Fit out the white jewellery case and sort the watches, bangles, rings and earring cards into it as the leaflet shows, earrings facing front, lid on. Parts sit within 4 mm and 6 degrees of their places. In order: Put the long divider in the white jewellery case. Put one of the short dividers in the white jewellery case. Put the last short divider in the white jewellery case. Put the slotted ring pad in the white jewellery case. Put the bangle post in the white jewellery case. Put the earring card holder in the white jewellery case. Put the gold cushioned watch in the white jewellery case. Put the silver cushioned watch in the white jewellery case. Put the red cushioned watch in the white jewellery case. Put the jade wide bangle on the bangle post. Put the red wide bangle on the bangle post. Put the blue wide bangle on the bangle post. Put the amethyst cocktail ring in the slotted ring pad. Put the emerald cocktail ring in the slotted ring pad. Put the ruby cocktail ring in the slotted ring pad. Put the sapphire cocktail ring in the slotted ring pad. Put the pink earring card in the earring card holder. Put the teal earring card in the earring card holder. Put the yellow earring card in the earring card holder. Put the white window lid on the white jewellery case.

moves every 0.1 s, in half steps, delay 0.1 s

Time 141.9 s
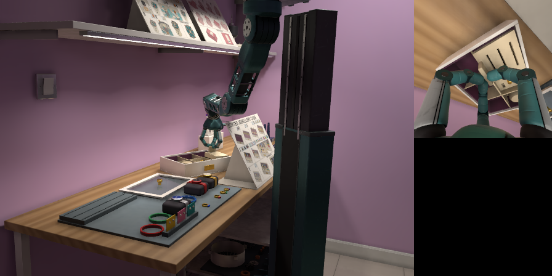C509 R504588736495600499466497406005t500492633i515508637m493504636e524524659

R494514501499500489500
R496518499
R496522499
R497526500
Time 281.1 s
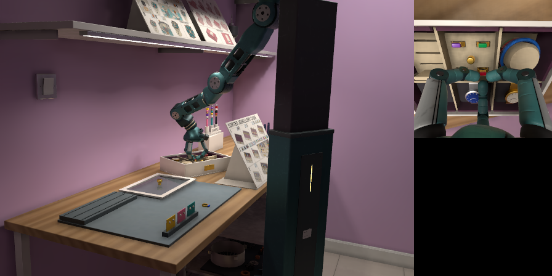C509 R483599718502600497402501482011t500484637i514508636m492505633e511506685

Rt500499500i501500500m499501501
hold
hold
Ri499500500
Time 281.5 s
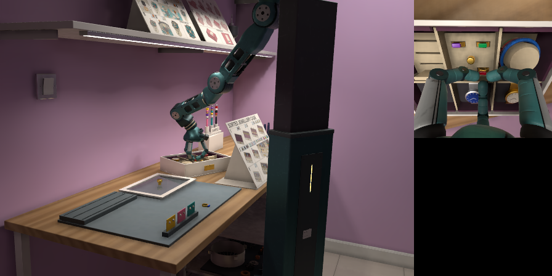C509 R483599718502600497402501482012t500483637i514508636m491505634e511506685

R500488500t500495500i503502500m495503500
R500464500i504502500m492504501
R502450499502498506500m493504502
R502450493507496515500t500499500m495503502
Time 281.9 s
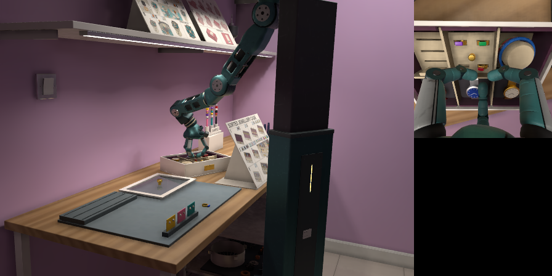C509 R483593718501600497402500481022t500479637i517510636m485509635e516511681

R504454489511496520500
R504456479513496526500
R502464455512500534500
R502474425508508539500
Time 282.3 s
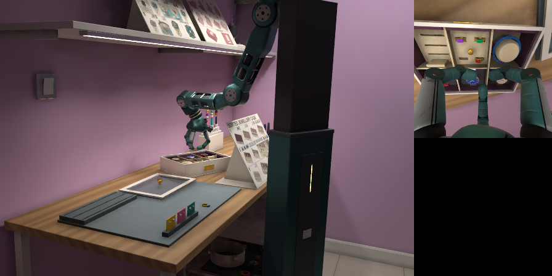C509 R483584713482598505404484479025t500479637i518510636m483510636e532520670

R497486400501522540500
R494496390490534539500
R490502385479544535500
R487502388470550529500
